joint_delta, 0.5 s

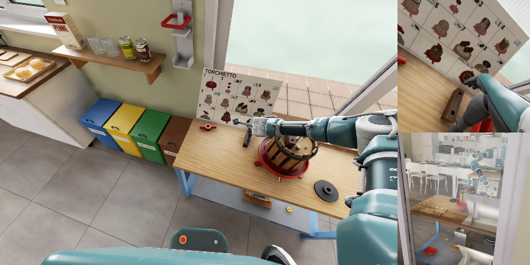R joints 81 42 -125 85 34 -43 100, 608 -241 71, 0 -1 -100, 96 -29 0, 96, tips 15 -13 123, 21 104 125, 4 107 125, -13 107 121, -28 105 102. Torso joints 790. Base. Camera 127 0 741, 58 4 -82, 6 -100 0

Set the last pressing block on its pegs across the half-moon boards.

R484494506484493507507500t500501500i500502500m500500500r500499500l500499500 B500500500
